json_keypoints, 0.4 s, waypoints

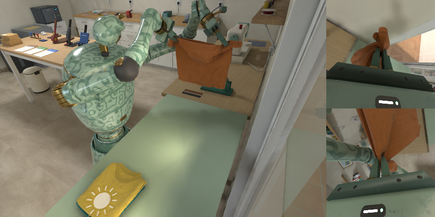R 367 290 1209, 20 80 -57, -17 -54 -82, 6. L 630 293 1210, 74 -15 -65, 17 -90 40, 7. Base. Camera 836 -614 1492, -43 68 -59, 86 51 -4
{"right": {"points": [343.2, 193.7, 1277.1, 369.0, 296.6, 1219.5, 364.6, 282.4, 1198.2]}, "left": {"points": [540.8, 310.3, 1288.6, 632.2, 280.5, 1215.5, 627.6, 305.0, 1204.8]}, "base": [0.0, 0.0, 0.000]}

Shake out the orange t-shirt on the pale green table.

{"right": {"points": [344.5, 168.8, 1329.5, 369.8, 271.5, 1271.4, 365.5, 257.4, 1250.4]}, "left": {"points": [542.5, 283.8, 1340.4, 634.1, 253.7, 1267.6, 629.4, 278.2, 1256.7]}, "base": [0.2, 0.2, 0.000]}
